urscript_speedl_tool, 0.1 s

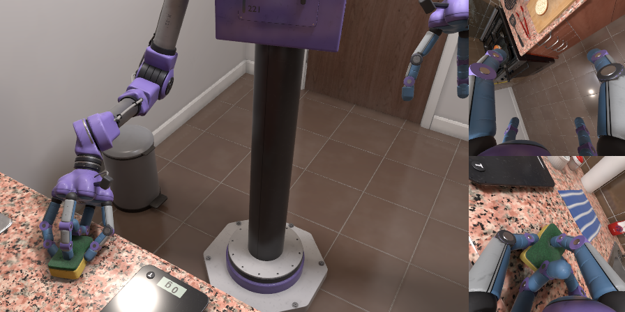R -348 823 672, -8 58 -81, -99 0 11, 52, tips 0 -36 180, 25 -1 181, 2 36 180, 26 0 113. L 436 454 753, 7 81 -59, -95 24 21, 195, tips 0 110 179, 110 0 179, 0 -110 179, -110 0 179. Camera 842, 0 63 77, 100 0 0

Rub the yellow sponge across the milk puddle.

speedl(in_tool([0.057, 0.056, -0.080, -0.10, 0.00, 0.08]), a=5) # right
rq_move(207) # right
set_thumb([0.000, 0.000, 0.000]) # right
set_index([0.000, 0.000, 0.000]) # right
set_middle([0.000, 0.000, 0.000]) # right
set_ring([0.000, 0.000, 0.000]) # right
speedl(in_tool([-0.001, -0.001, 0.000, 0.00, 0.00, 0.00]), a=5) # left
rq_move(0) # left
set_thumb([0.000, 0.000, 0.000]) # left
set_index([0.000, 0.000, 0.000]) # left
set_middle([0.000, 0.000, 0.000]) # left
set_ring([0.000, 0.000, 0.000]) # left
